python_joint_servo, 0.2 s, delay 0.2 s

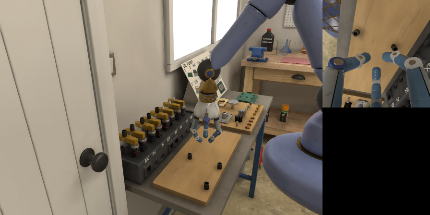R joints 9 23 25 123 -17 37 37, 427 79 127, 1 -1 -100, 99 -16 1, 26, tips 0 -21 146, 19 10 146, -18 11 147. Torso joints 578. Base. Camera 141 823 594, 49 -77 -40, -85 -52 -3
arm.servo_j([0.157, 0.398, 0.432, 2.151, -0.293, 0.641, 0.644])
arm.gripper.move(0.026)
arm.move_thumb(0.000, -0.021, 0.146)
arm.move_index(0.019, 0.010, 0.146)
arm.move_middle(-0.018, 0.011, 0.147)
torso.move(0.578)
base.move(0.000, 0.000, 0.000)

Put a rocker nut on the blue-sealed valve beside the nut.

arm.servo_j([0.177, 0.386, 0.520, 2.331, -0.408, 0.512, 0.333])
arm.move_index(0.018, 0.010, 0.147)
arm.move_middle(-0.017, 0.011, 0.147)
